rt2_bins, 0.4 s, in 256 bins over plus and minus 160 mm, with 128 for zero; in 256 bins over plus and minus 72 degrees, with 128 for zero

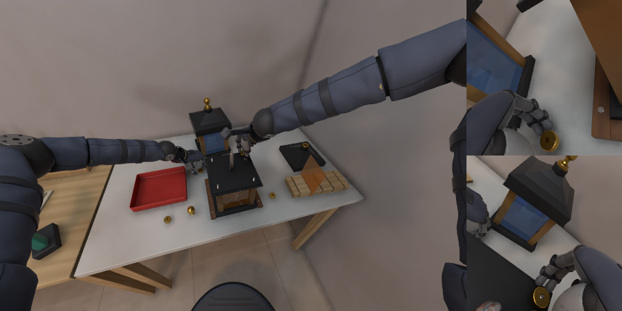R 559 -39 178, 0 0 -100, 96 27 0, 30, tips 15 24 125, 24 70 125, 6 69 125, -10 40 66, -21 39 60. L 613 159 15, 1 -1 -100, -78 63 -2, 33, tips 15 -24 124, 24 -71 126, 6 -71 126, -10 -40 66, -21 -39 60. Base. Head 0 45. Camera 131 0 590, 71 0 -70, 0 -100 0

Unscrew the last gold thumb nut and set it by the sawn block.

0 129 128 129 128 128 51 174 128 128 128 128 128 128 128 128 128 128 128 128 128 128 128 128 128 128 128 128 128 164 128 128 128 128 128 128 128 128 128 128 128 128 128 128 128 128 128 128 128 128
